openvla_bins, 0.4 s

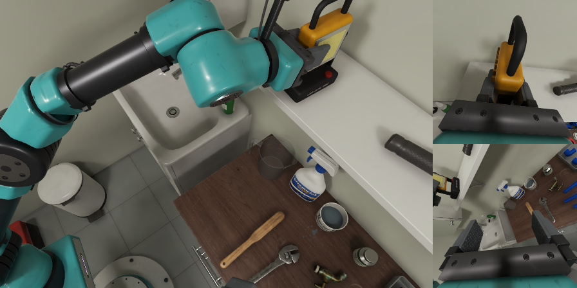R 46 237 343, 60 -34 73, 31 94 18, 94. L 156 -162 433, 84 -35 42, 52 75 -41, 34. Camera 922, -3 -47 -88

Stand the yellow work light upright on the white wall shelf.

128 128 128 128 128 128 255 128 129 130 127 127 128 152
